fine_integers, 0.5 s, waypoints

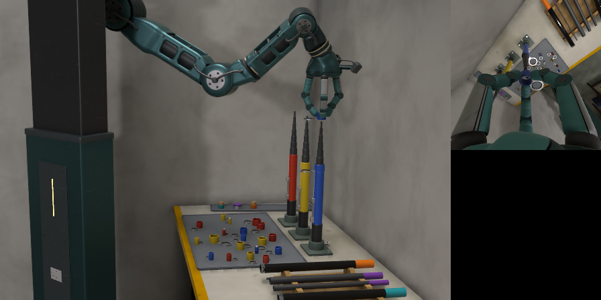R 309 -516 389, 0 0 -100, -88 48 0, 20, tips 0 -18 152, 16 9 151, -16 9 151. Base. Camera -1062 -1232 548, 79 59 -17, 61 -80 1
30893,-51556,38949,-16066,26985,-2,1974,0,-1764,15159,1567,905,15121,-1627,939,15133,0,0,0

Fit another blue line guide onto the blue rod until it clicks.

30972,-51570,32836,-16071,26986,-6,617,0,-1564,15059,1391,819,15027,-1460,859,15043,1,0,2
